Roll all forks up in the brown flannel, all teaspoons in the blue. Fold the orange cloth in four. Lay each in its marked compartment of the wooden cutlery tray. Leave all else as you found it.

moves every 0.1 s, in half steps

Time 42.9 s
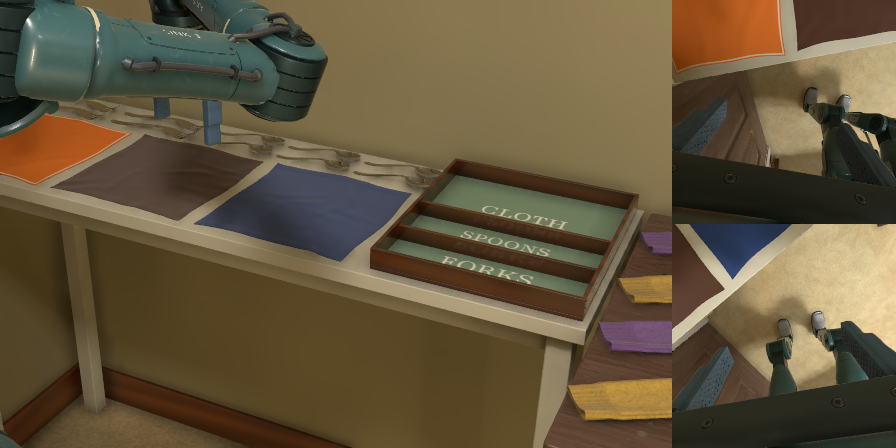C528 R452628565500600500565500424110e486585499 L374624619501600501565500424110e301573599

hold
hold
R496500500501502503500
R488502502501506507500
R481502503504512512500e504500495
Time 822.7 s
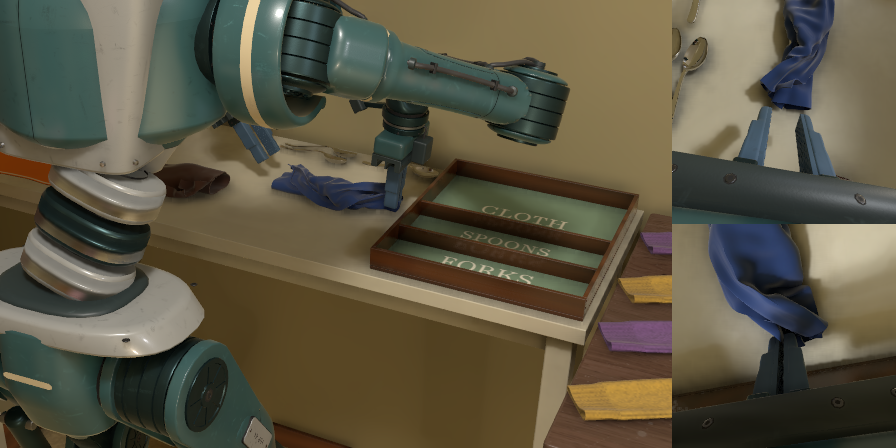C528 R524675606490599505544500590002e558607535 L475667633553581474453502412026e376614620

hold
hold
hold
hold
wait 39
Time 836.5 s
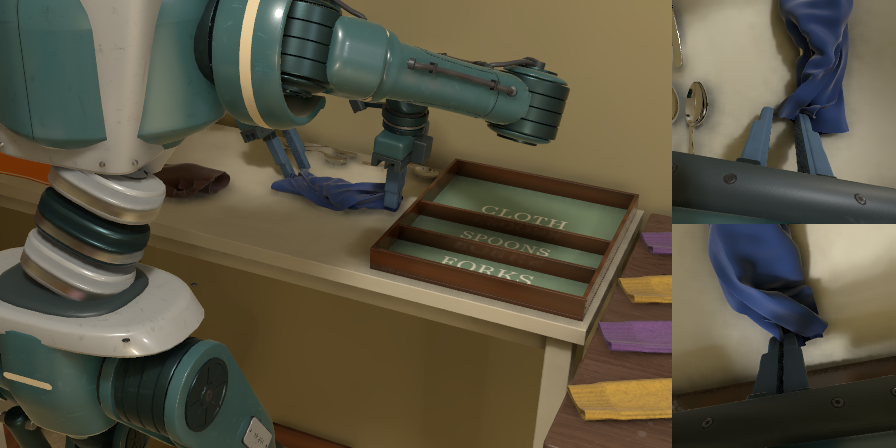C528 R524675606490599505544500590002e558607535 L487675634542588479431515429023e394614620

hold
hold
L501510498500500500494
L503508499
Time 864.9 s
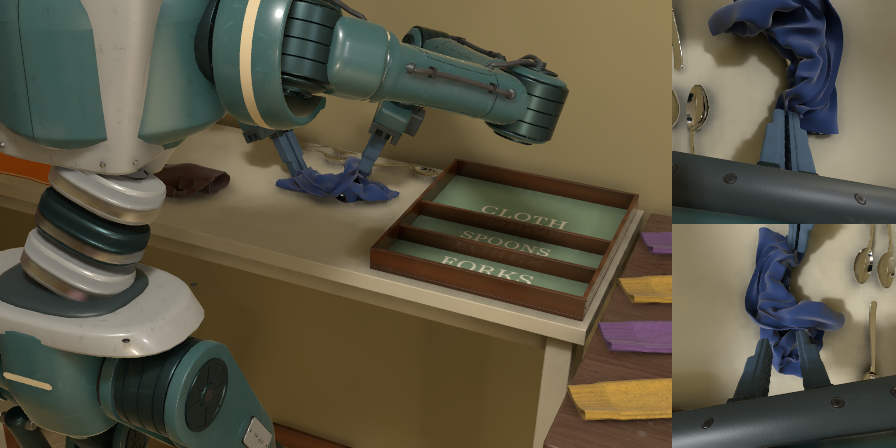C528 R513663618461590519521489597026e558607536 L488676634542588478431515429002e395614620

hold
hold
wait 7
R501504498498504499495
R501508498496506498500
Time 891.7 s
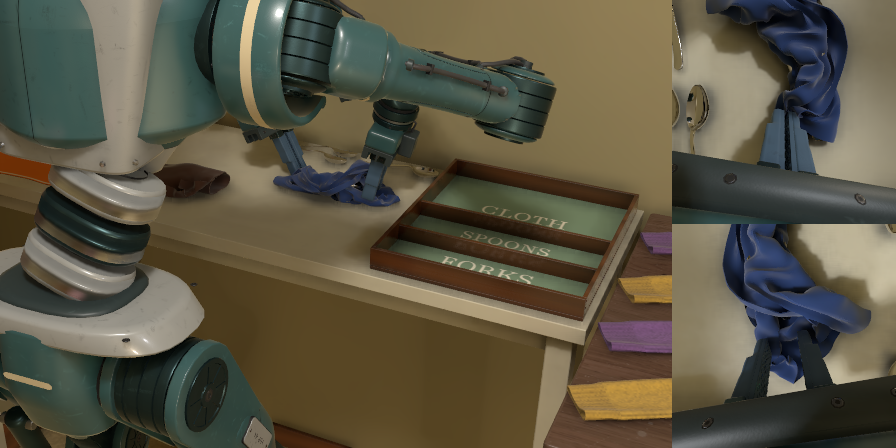C528 R516675615478597511530496595028e555609540 L488676634542588478431515429002e395614620

R519506486498504499500
R518504488500504500504
R513504490
R509502493499502502500
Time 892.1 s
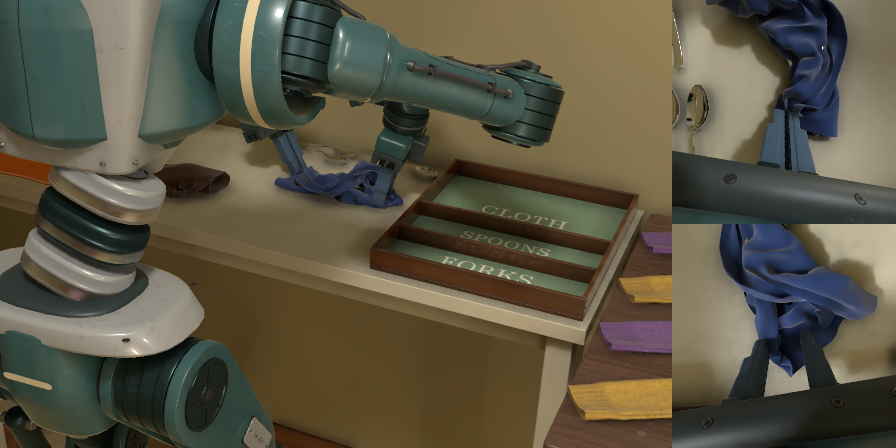C528 R520676612478597511533496594032e557609537 L488676634542588478431515429002e395614620

hold
hold
hold
hold
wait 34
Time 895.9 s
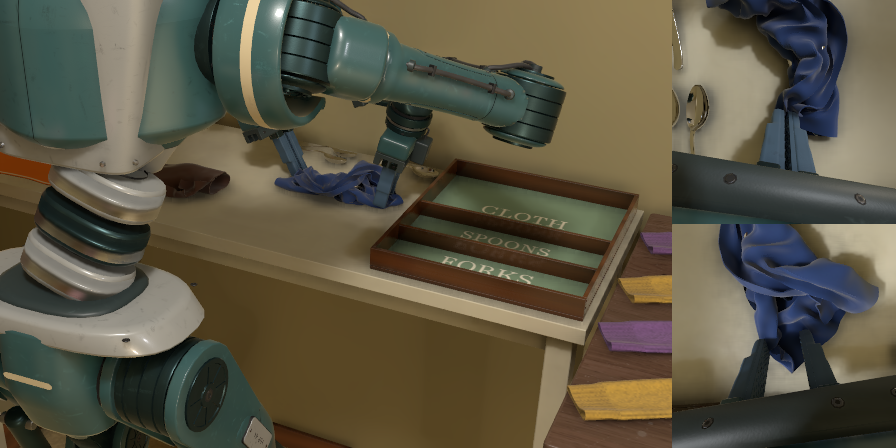C528 R520676612477597511533497594032e557609536 L488676634542588478431515429002e395614620

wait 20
R500502500500500500497
hold
R500504500
R500506500500500500497
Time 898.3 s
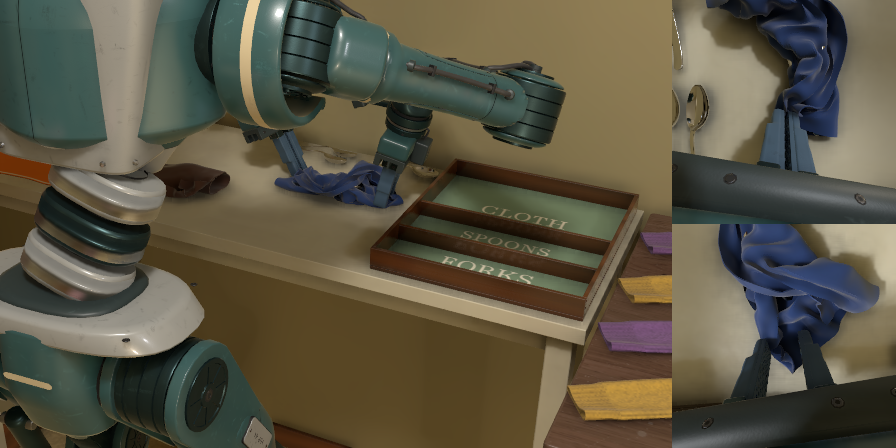C528 R520676612477597511533497594029e557609536 L488676634542588478431515429002e395614620

hold
hold
R500502500498500499493
hold
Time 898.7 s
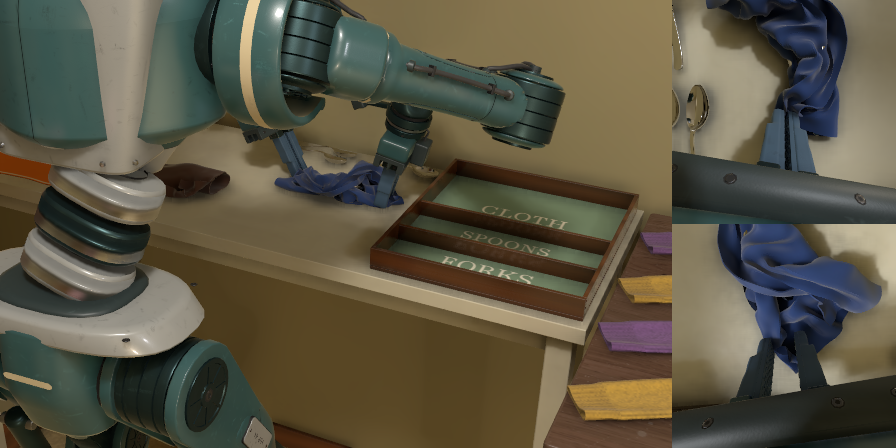C528 R520677612478597511533497594019e557609536 L488676634542588478431515429002e395614620

R500502500500500500493
hold
R502502501500500500496
hold
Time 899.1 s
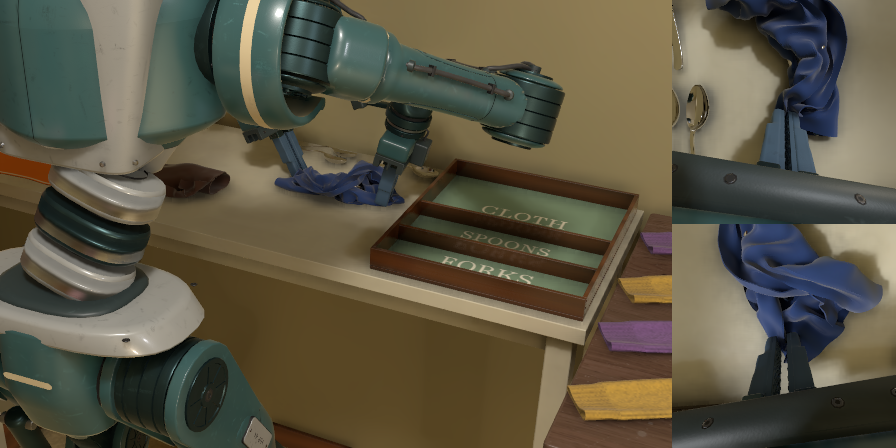C528 R520677612478597510533498594007e557609536 L488676634542588478431515429002e395614620

R500502500500500500497
hold
hold
hold
R502502501500500500497
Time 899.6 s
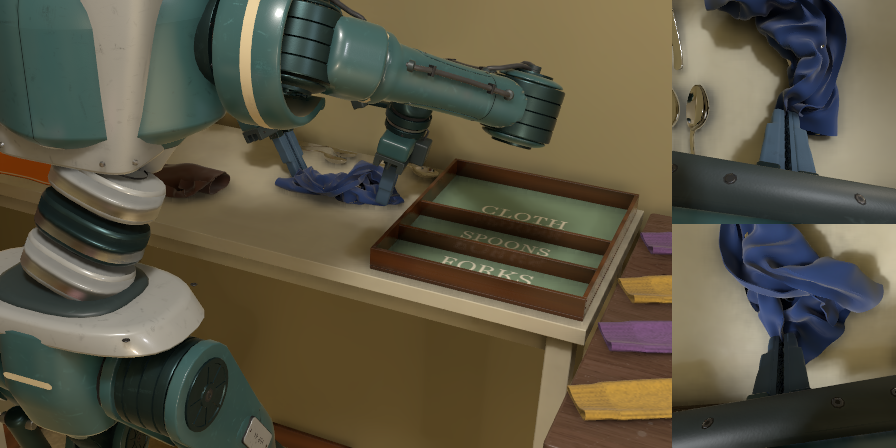C528 R520677612477597511533497594003e557609536 L488676634542588478431515429002e395614620

hold
hold
R500504500501500498504
hold
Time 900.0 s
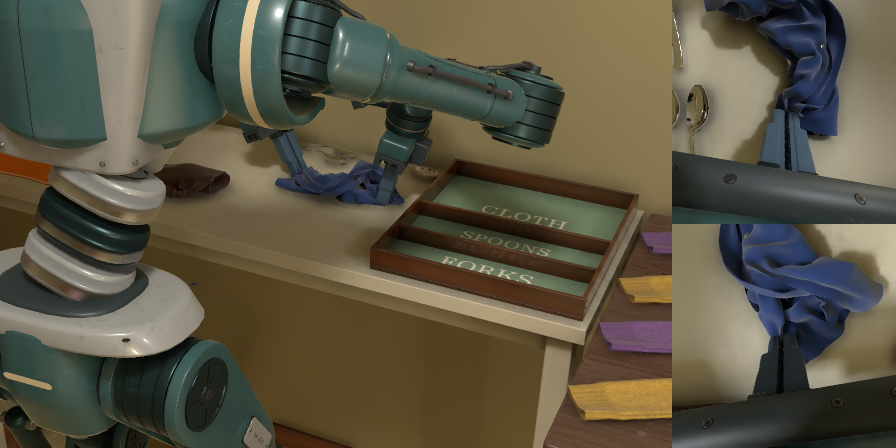C528 R520677612478597511533497594003e557609536 L488676634542588478431515429002e395614620

hold
hold
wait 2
R503502497498502499500
R507502492498504499500
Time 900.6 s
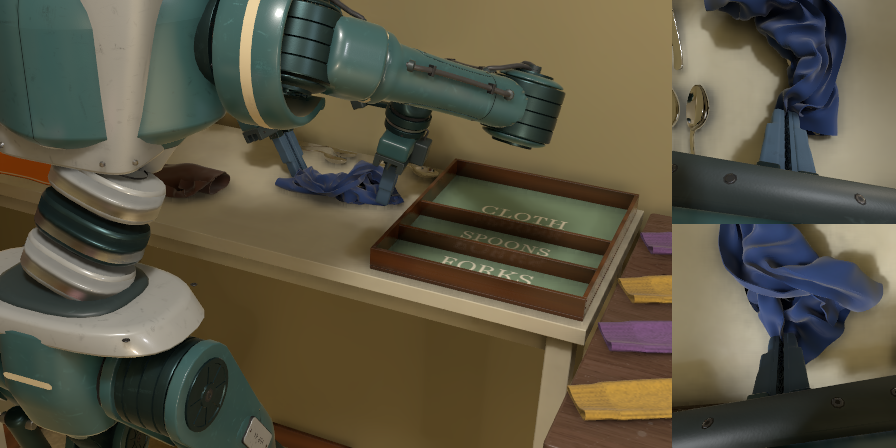C528 R520677612478597511533497594003e557609536 L488676634542588478431515429002e395614620

R512502487497506497500
R515500485495506496500
R516500483495508496500
R516500483496508494500
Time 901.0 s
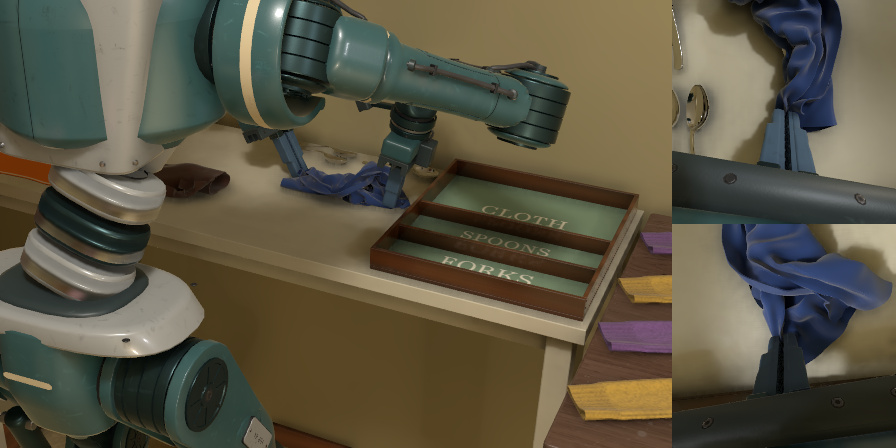C528 R523676609481598509538499592003e558608534 L488676634542588478431515429002e395614620

R512500486495506496500
R508498490497504497500
hold
R503500499
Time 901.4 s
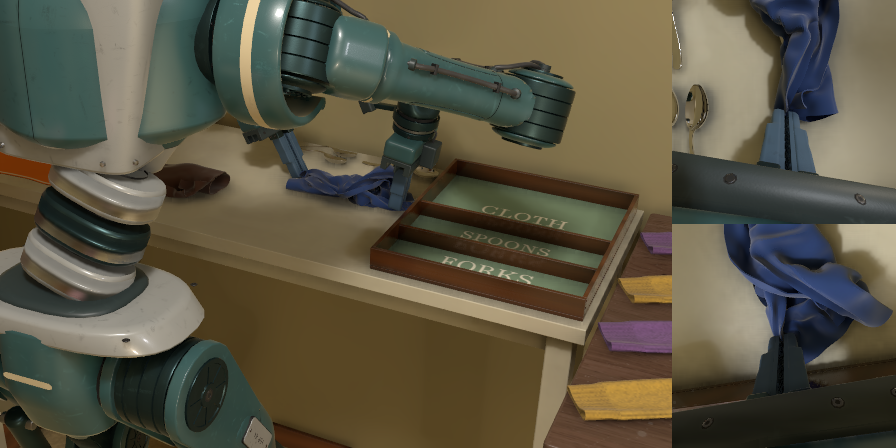C528 R525676606484598508541499591003e559607532 L488676634542588478431515429002e395614620

hold
hold
hold
hold
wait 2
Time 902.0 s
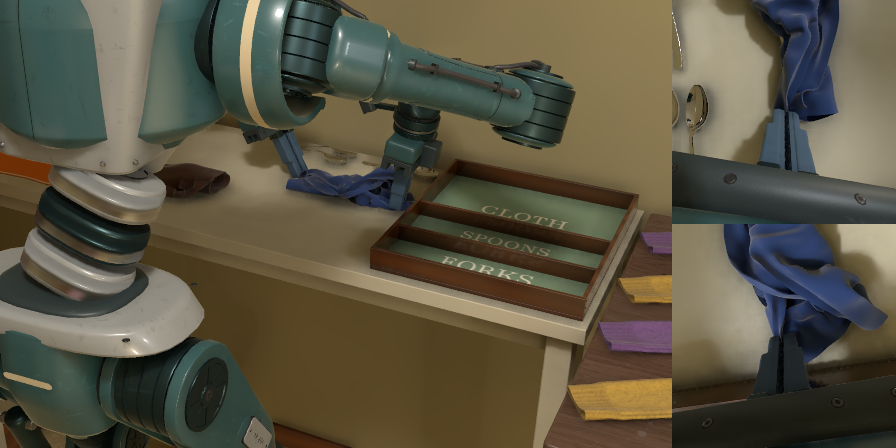C528 R525676606484598508541499591003e559607532 L488676634542588478431515429002e395614620

hold
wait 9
L499500502500500500510
L497498501500500500513
L496496500
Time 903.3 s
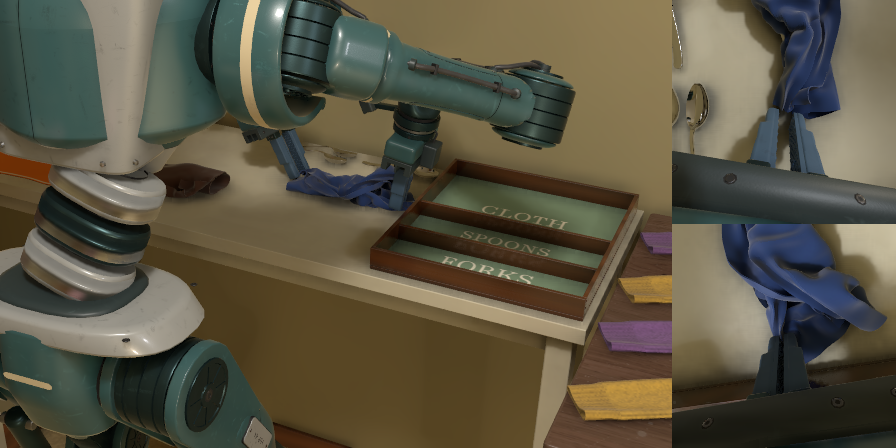C528 R525676606484598508541499591003e559607532 L487676634542588478431515429015e395614620

L496494500500498500506
L499486497501498503500
L502476496500496504503
L502466494501492509500
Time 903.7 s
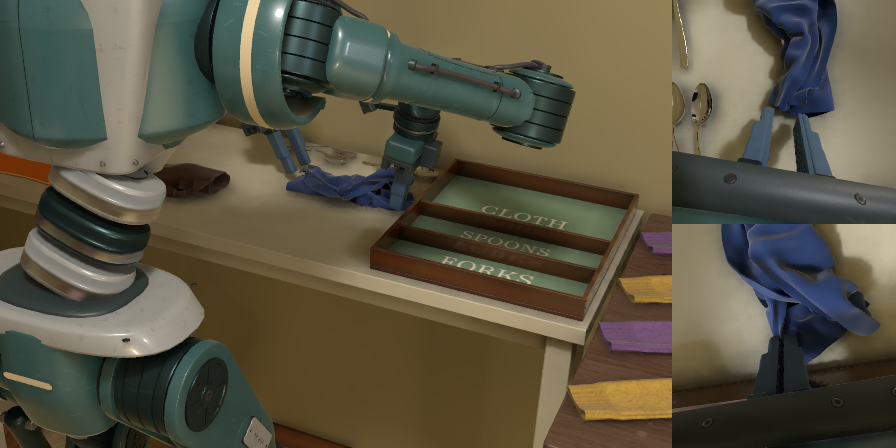C528 R525676606484598508541499591003e559607532 L487673634541589479432514428022e394612621

L503460493501490513503
L505466489501490513500
L506478485501490513500
L513488479501488513500
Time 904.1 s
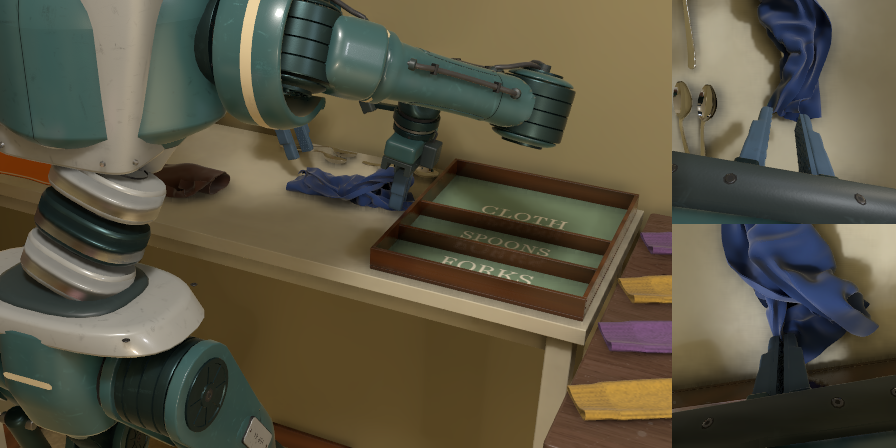C528 R525676606484598508541499591003e559607532 L488665631532593484438508422025e397607623

L520492472501486513504
L529494462503484514500
L533496457502484516503
L535498458501486513500
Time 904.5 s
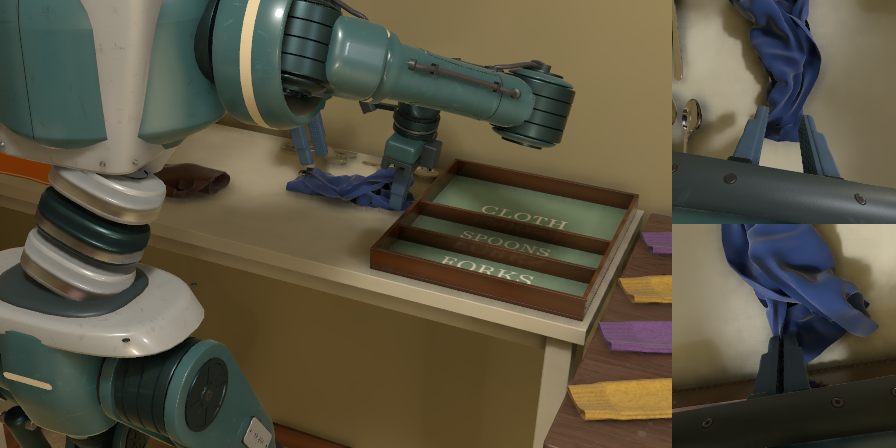C528 R525676606484598508541499591003e559607532 L495664623524596488447502415032e406605621

L533498462502486512500
L523498470503490510500
L517498481500494504500
L508500490
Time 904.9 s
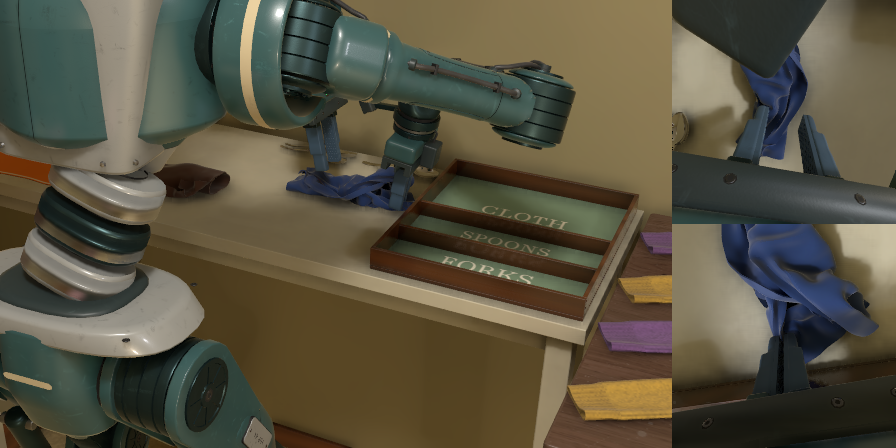C528 R525676606484598508541499591003e559607532 L500664617519598490453500412032e414604619

L502500496500500500503e504494502
L501500498
hold
hold
hold
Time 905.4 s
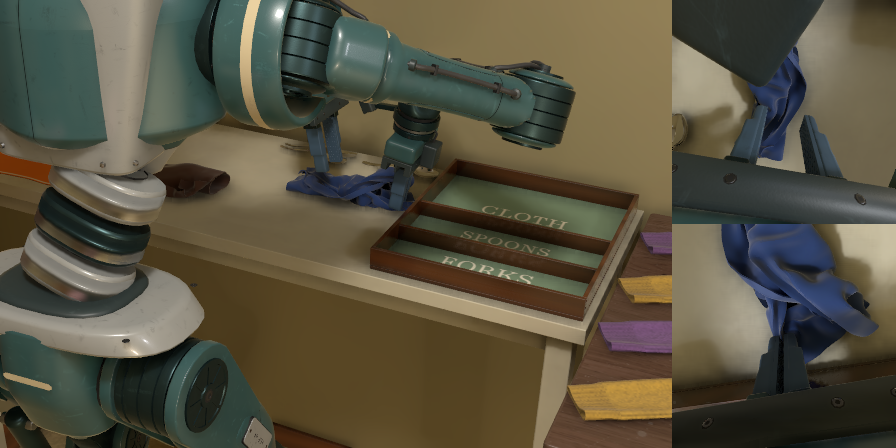C528 R525676606484598508541499591003e559607532 L500664617519598490453501412035e414603619

L496500500501502498500
L491500501504506495496
L486502503509510489500
L481504505511512485496
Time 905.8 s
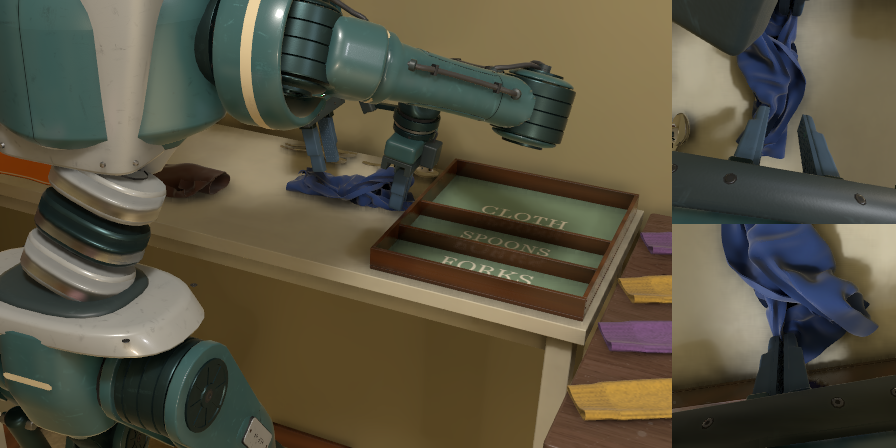C528 R525676606484598508541499591003e559607532 L499664617522597492450504413031e410604620

L477506504511514483500
L475506503512516481500
L475504503512516481500
L478502502509514482497
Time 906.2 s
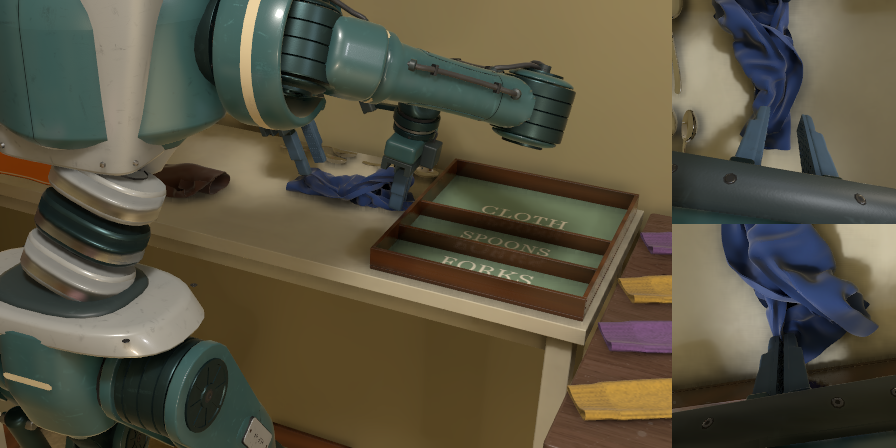C528 R525676606484598508541499591003e559607532 L493665618536593499442521422029e398606623

L484502502507510488500
L488502502505508493500
hold
L498500499501500498500
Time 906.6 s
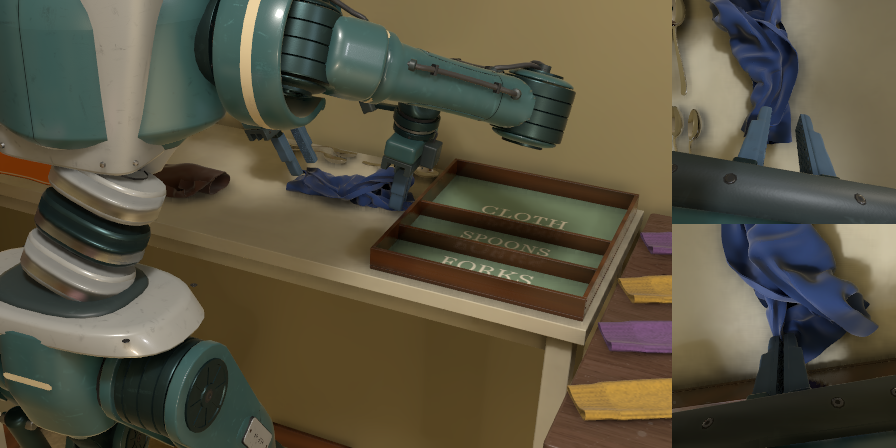C528 R525676606484598508541499591003e559607532 L490665618542591500438528426026e393607624

hold
hold
L499504508502506505500
L498510514505514509497
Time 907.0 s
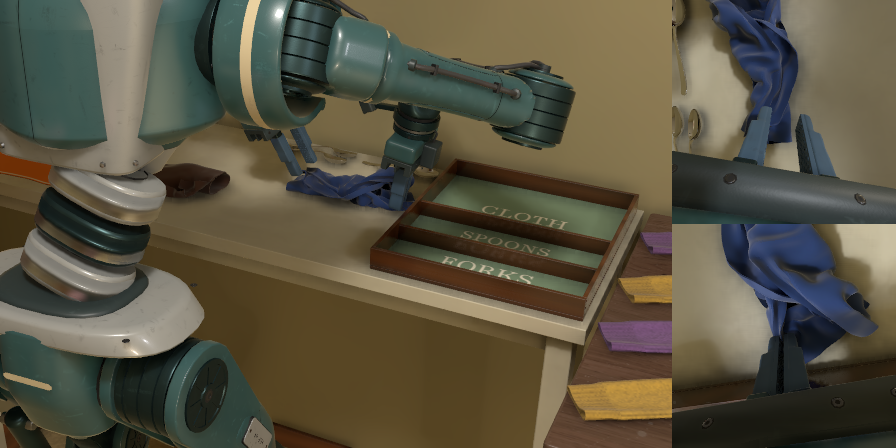C528 R525676606484598508541499591003e559607532 L490666619541591500437528427026e393606624

L498514521505520513500
L497516523507522516500
L499518519505518513500
L500518511505512509500
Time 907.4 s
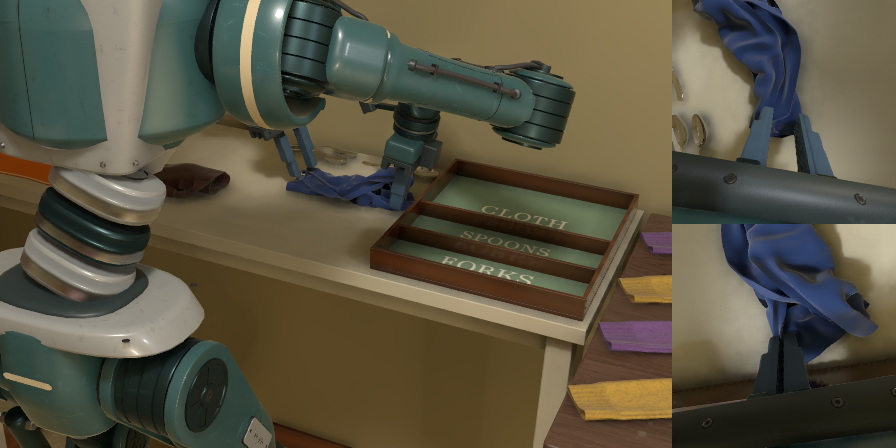C528 R525676606484598508541499591003e559607532 L490669623531595499425524439023e398605623

L502516505504506506500
L503516503505504504500
L503514503
L502510501502502501500
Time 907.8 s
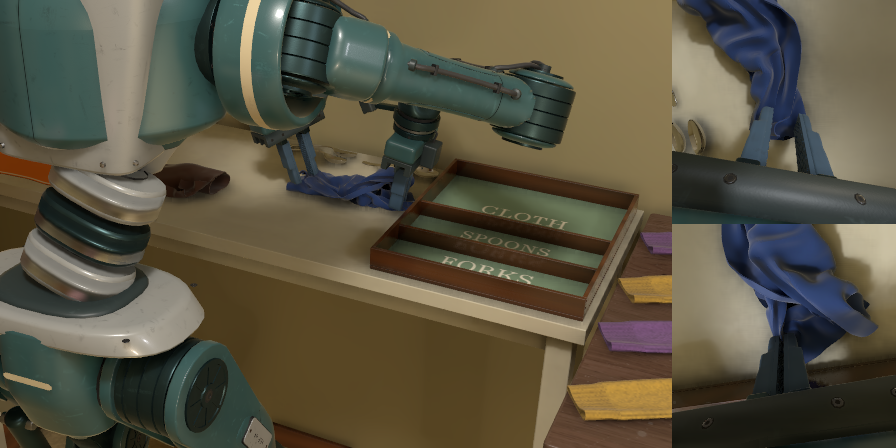C528 R525676606484598508541499591003e559607532 L490672624528596501422523442023e401606623

L503506499
hold
L500500500
hold
hold
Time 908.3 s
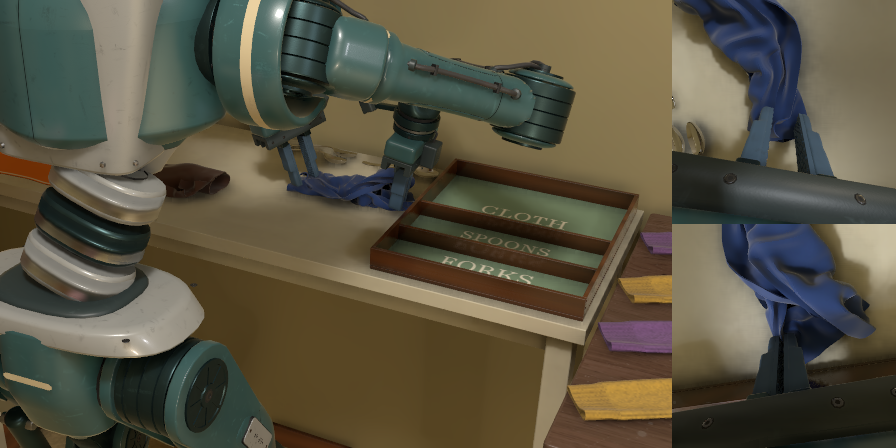C528 R525676606484598508541499591003e559607532 L490673624528596501421523443023e401606622

hold
hold
L500500500500500500497
hold
L500500500499500502497
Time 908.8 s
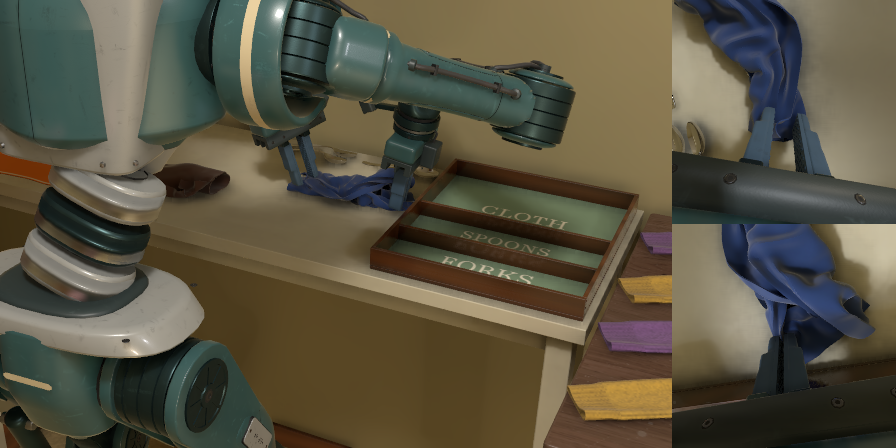C528 R525676606484598508541499591003e559607532 L490673624528596501421523443020e401606622

hold
L500500500500500500497
hold
L500500500500500500497
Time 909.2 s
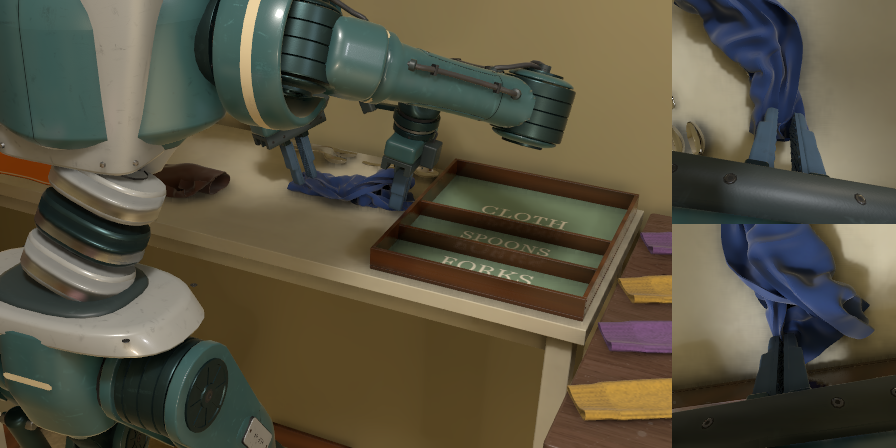C528 R525676606484598508541499591003e559607532 L490673624528596501421523443014e401606622

hold
L500500500500500500497
hold
L500500500500500500497
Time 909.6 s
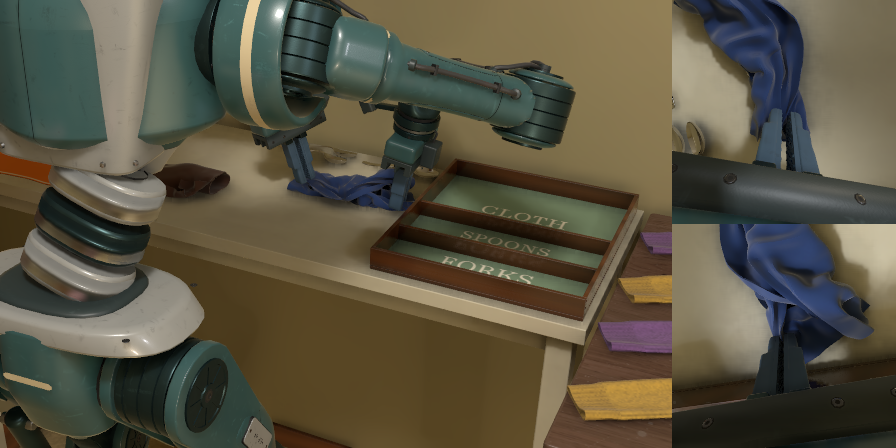C528 R525676606484598508541499591003e559607532 L490673624528596501421523443007e401606622

hold
hold
hold
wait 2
L497498501500500500497
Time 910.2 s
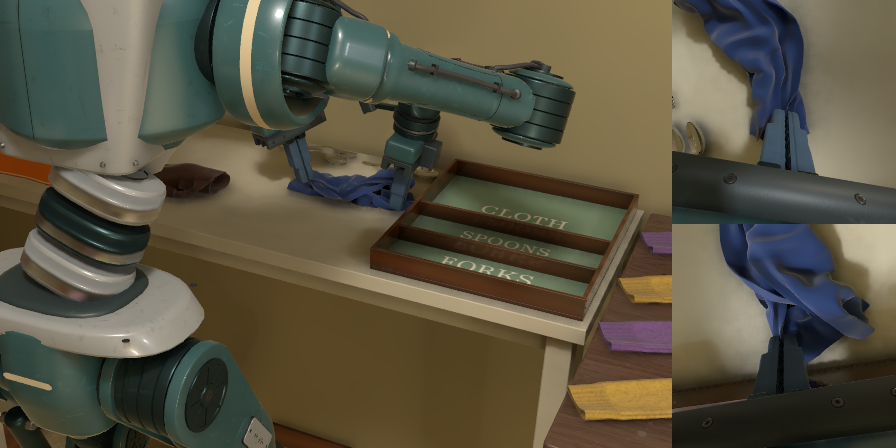C528 R525676606484598508541499591003e559607532 L490673624528596501421523443002e401606622

L495494502
L491488505
L489488506500498500504
L484490508497494501500e486488507
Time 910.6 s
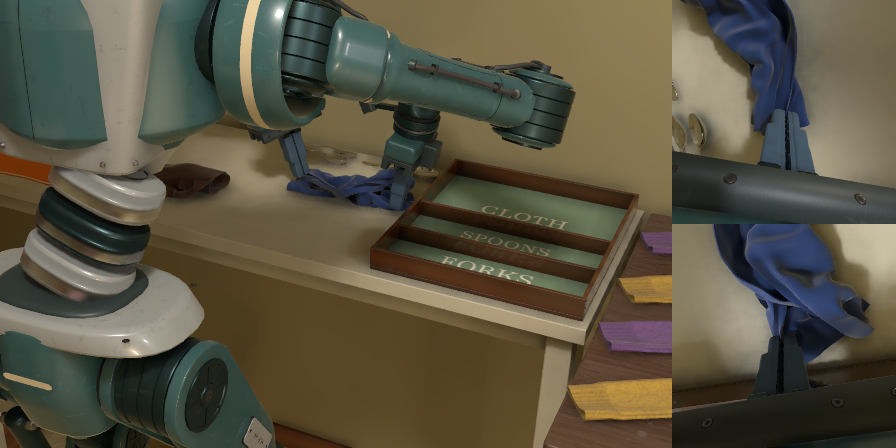C528 R525676606484598508541499591003e559607532 L488671625527596501422523442002e399605623

L478492511496488500500
L475494514493480501500
L472496515490474503500
L476498512490478503500
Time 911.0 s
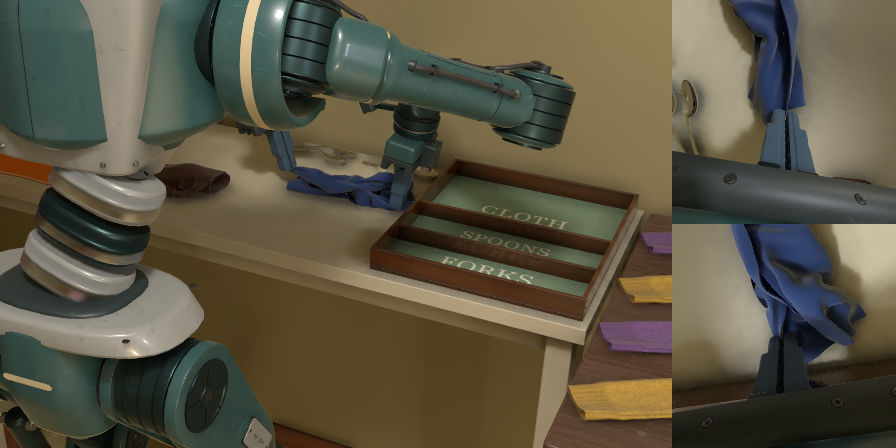C528 R525676606484598508541499591003e559607532 L482670628527596499432518429002e394604624

L482498508493484501500
L490498504496492500500
hold
hold
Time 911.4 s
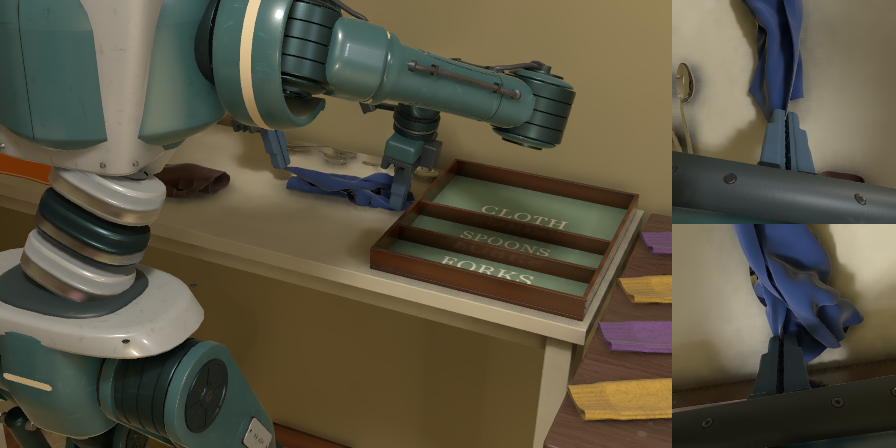C528 R525676606484598508541499591003e559607532 L481669629526596498435516425002e392604625

hold
L499500502
L491500507
L482500512
L478500512
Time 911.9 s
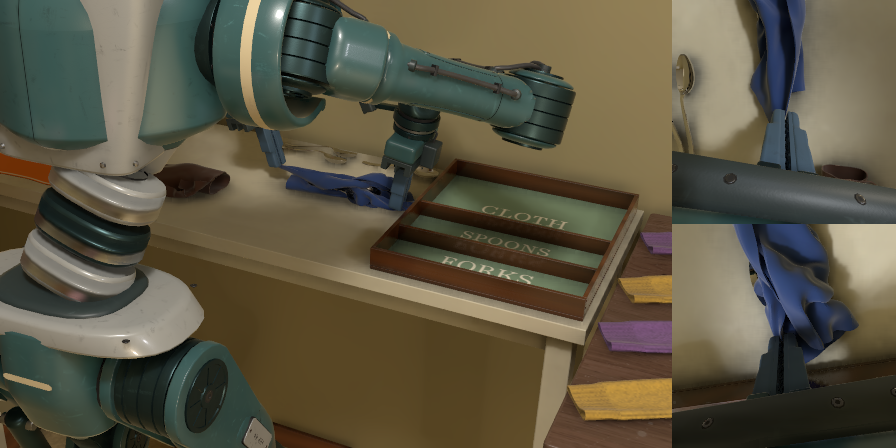C528 R525676606484598508541499591003e559607532 L478669630527596498435516426002e390604625

L479500513
L487500510
hold
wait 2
L497500501
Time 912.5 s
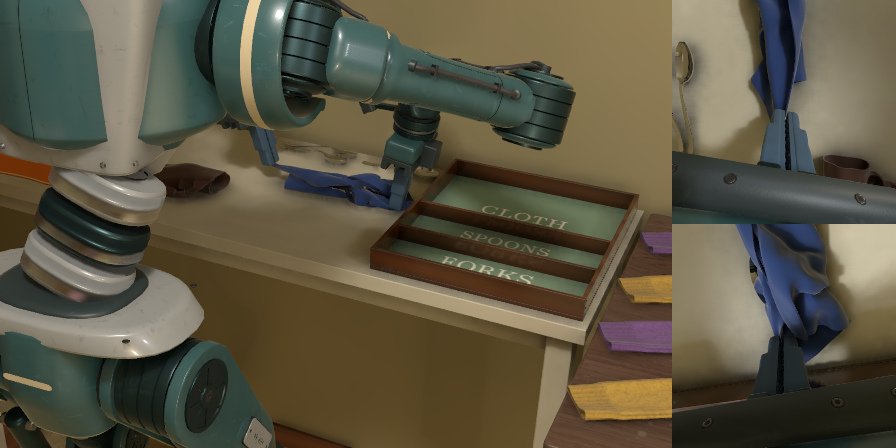C528 R525676606484598508541499591003e559607532 L476669632527596498435516426002e387604625

L491500505
L485500509
L483500510
L485500511
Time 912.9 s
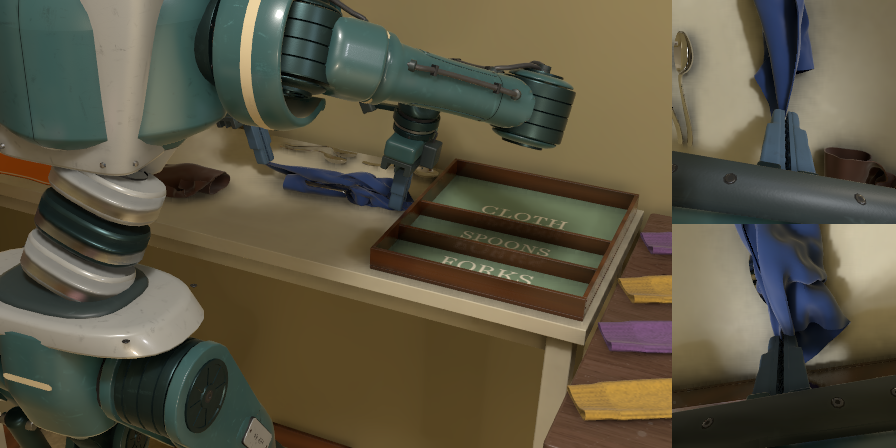C528 R525676606484598508541499591003e559607532 L473669633526596498435516426002e385603625

L491500507
hold
hold
hold
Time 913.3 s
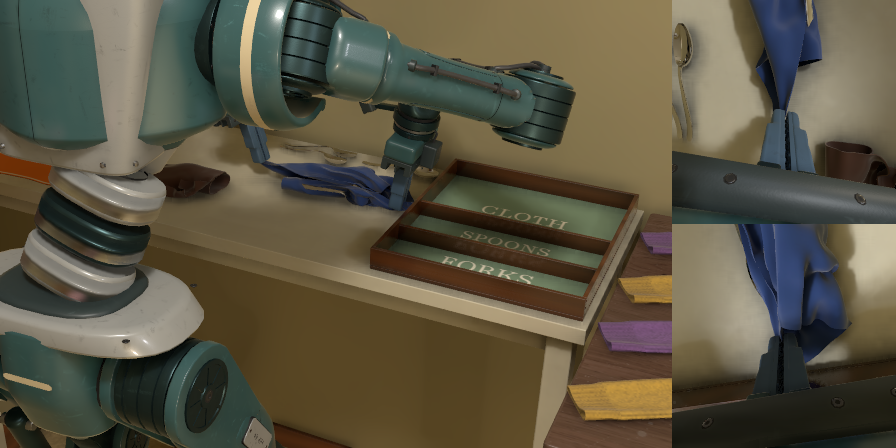C528 R525676606484598508541499591003e559607532 L472669634526596498435516426002e384603625

L494500504
L487500510
L485500511
L485500509
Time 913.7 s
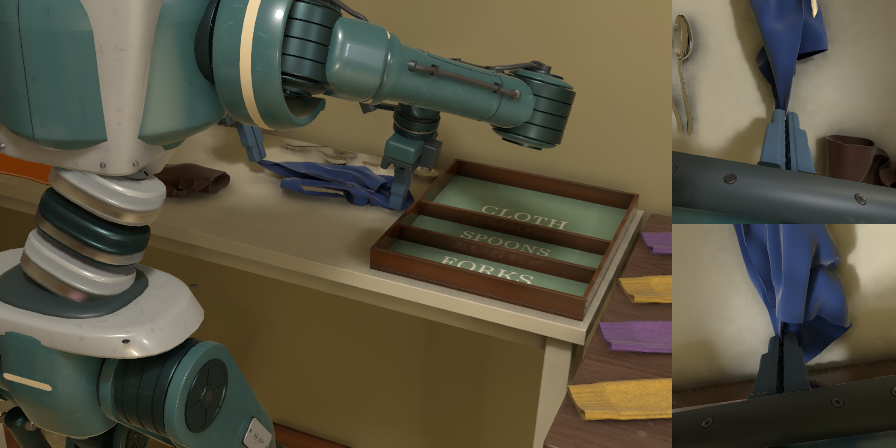C528 R525676606484598508541499591003e559607532 L470669636527596498435516426002e382603625

L489500506
hold
hold
hold
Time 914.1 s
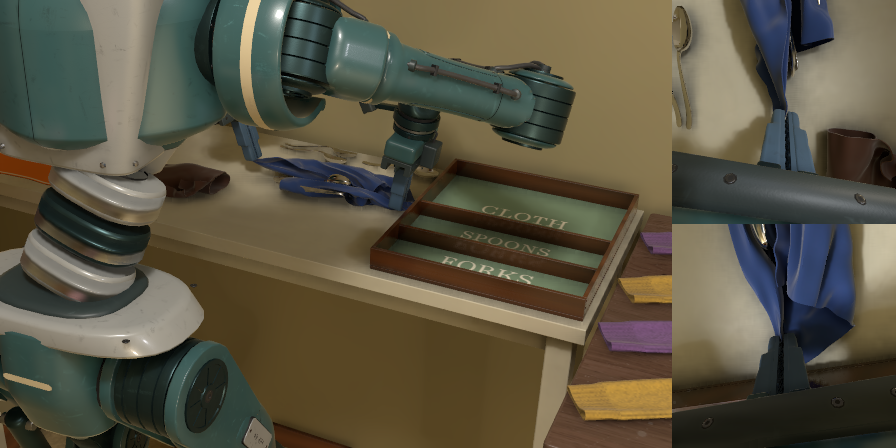C528 R525676606484598508541499591003e559607532 L468669637527596498435516426002e381603625

hold
L494500504
L488500508
L487500510
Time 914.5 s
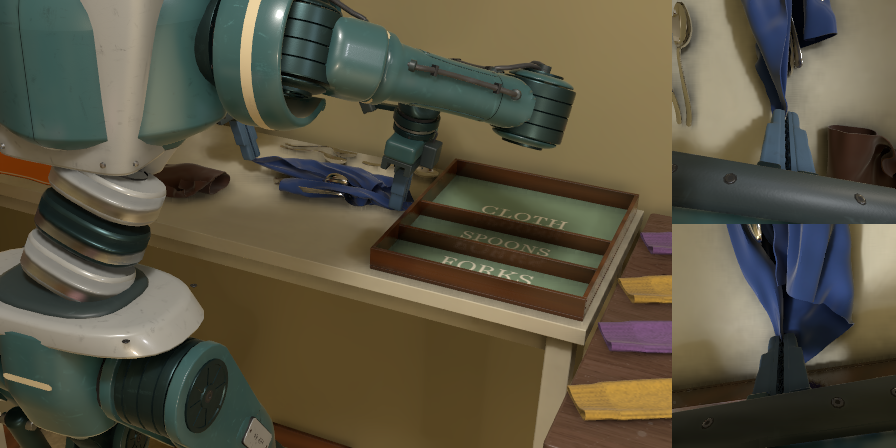C528 R525676606484598508541499591003e559607532 L467669637526596498435516426002e380603625

L488500508
L491500505
hold
hold
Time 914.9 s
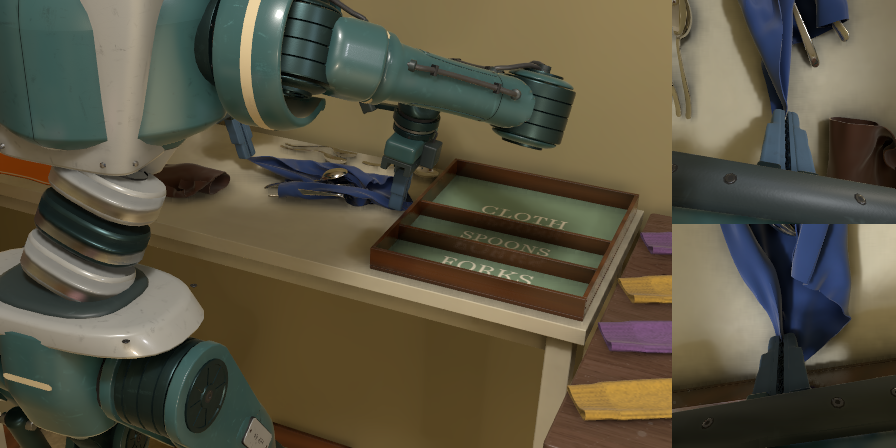C528 R525676606484598508541499591003e559607532 L466669638527596498435516426002e378603625

hold
hold
hold
hold
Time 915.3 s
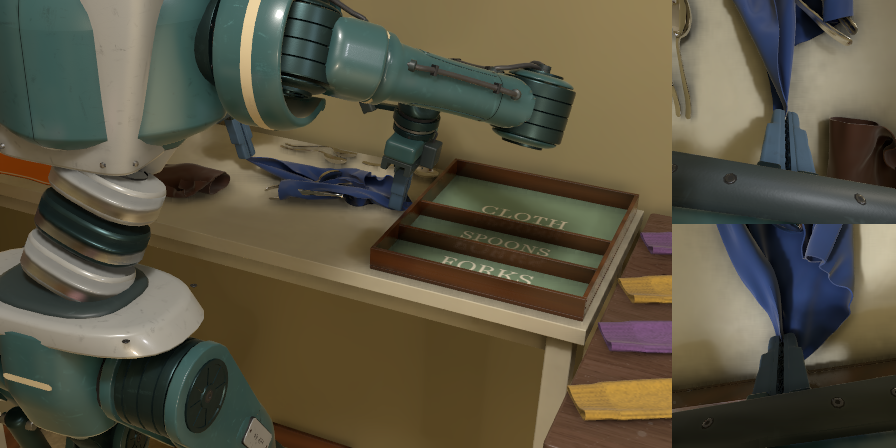C528 R525676606484598508541499591003e559607532 L466669638526596498435516426002e378603625

hold
hold
R500500500500500500510
R500500500500500500505
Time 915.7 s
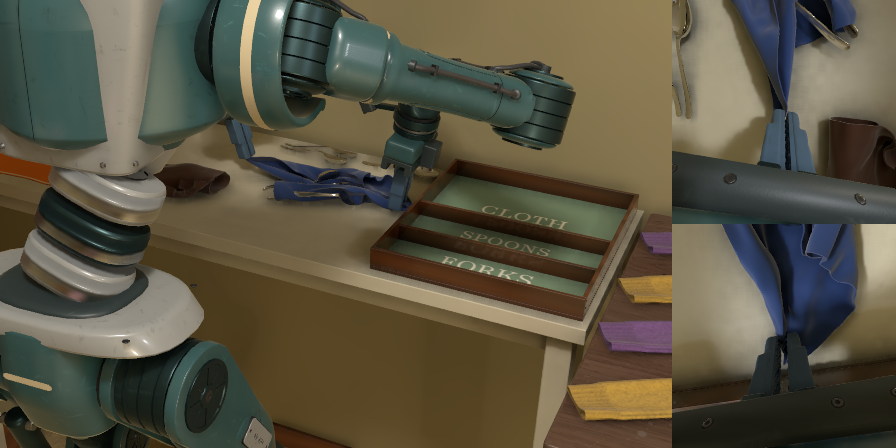C528 R525676606484598508541499591012e559607532 L466669638526596498435516426002e378603625

R500498500500500500504
hold
R497494501500500500505
R497492501
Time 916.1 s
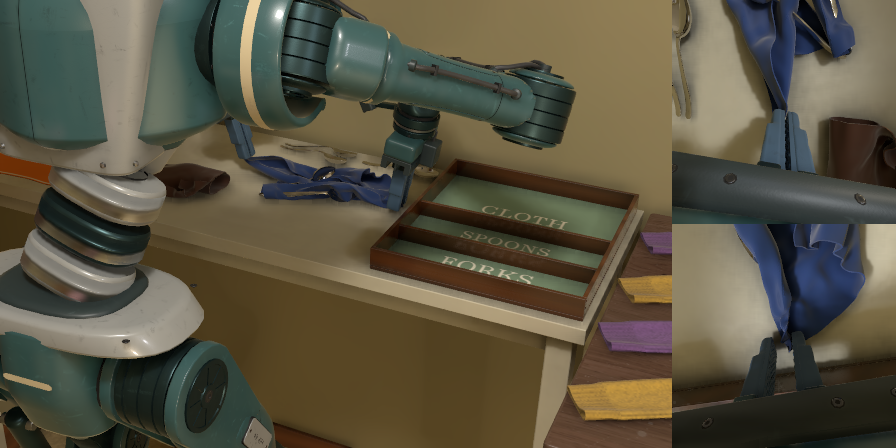C528 R525675606484598508541499591017e559607532 L466669638526596498435516426002e378603625

R497486503500498500500
R497474503502494501500
R496460505503490503506
R495456507505486504500e506480500
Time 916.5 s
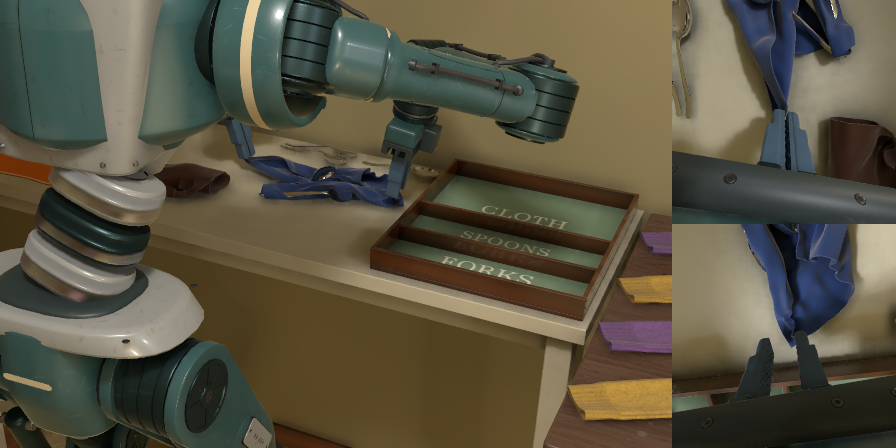C528 R524669607482598509536498593023e560605532 L466669638526596498435516426002e378603625

R492460510506482502500e504480506
R488474513504480500500
R484488517503478499504
R476496522503474497500
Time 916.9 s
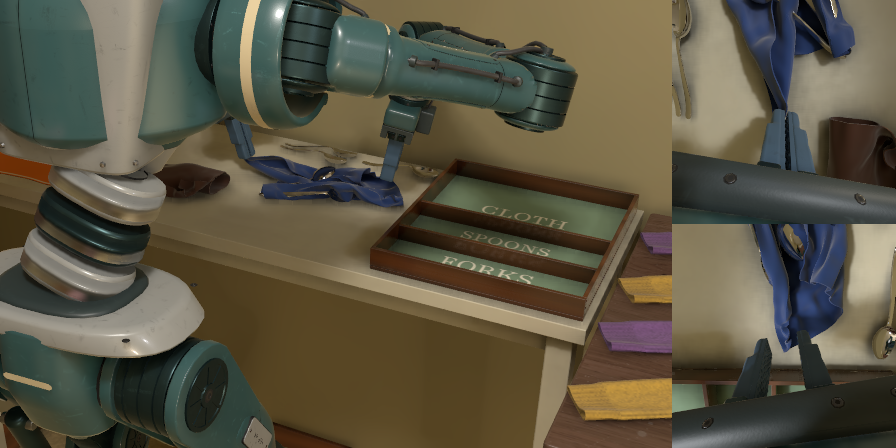C528 R521664610481598509520495598027e560603535 L466669638526596498435516426002e378603625

R468498530504470495500
R461498536504466495500
R459500537504466495504
R461500536504468495500
